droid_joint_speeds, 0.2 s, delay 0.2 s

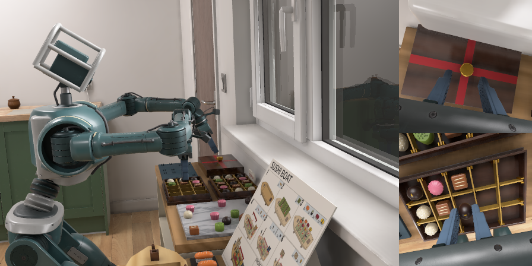R joints 91 12 -87 94 92 -94 82, 417 17 68, 0 0 -100, 1 -100 0, 23. L joints 101 58 -100 92 81 -69 37, 576 332 90, 42 1 -91, 1 -100 0, 46. Torso joints 273. Base. Camera 249 -1777 544, 12 98 -18, 99 -13 -5

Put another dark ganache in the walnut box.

[0.00, 0.00, 0.00, 0.00, 0.00, 0.00, 0.00, 0.80, 0.00, 0.00, 0.00, 0.00, 0.00, 0.00, 0.00, 0.58, 0.000, 0.000, 0.000, 0.00]
